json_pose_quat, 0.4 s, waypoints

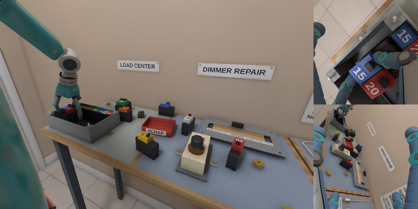R 401 -238 1166, 3 100 -7, 100 -3 5, 126, tips 0 -73 123, 72 0 123, 0 72 123, -72 0 123. L 212 728 920, -15 36 -92, 93 38 -1, 33, tips 0 22 121, 73 0 120, 0 -24 122, -80 0 118. Base. Head 48 22. Camera 137 67 1151, 62 69 -37, 74 -67 0
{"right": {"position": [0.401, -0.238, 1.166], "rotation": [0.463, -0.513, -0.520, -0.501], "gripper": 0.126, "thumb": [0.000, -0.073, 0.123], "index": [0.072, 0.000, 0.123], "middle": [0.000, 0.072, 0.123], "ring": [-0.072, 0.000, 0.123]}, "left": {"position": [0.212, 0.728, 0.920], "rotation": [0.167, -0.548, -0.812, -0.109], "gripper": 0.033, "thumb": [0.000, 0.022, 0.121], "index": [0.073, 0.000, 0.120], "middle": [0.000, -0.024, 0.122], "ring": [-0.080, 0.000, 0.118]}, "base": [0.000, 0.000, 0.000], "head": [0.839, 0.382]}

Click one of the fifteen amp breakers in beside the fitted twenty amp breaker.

{"right": {"position": [0.402, -0.236, 1.166], "rotation": [0.463, -0.514, -0.521, -0.501]}, "left": {"position": [0.211, 0.728, 0.908], "rotation": [0.165, -0.549, -0.812, -0.106], "gripper": 0.018, "thumb": [0.000, -0.006, 0.103], "middle": [0.000, 0.016, 0.093]}}
